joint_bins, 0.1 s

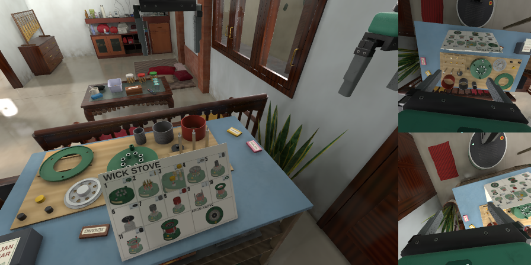R joints 164 71 -126 110 -57 115 -140, 390 -429 542, 0 0 -100, 0 100 0, 110. L joints 135 -2 -114 55 140 -99 51, 600 -63 584, 0 0 -100, 0 100 0, 110. Torso joints 687. Base. Head -13 38. Camera 140 -24 690, 77 -17 -62, -22 -97 0

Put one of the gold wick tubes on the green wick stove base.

128 128 128 128 128 128 128 255 128 128 128 129 128 128 128 255 128 140 111 124 128 128
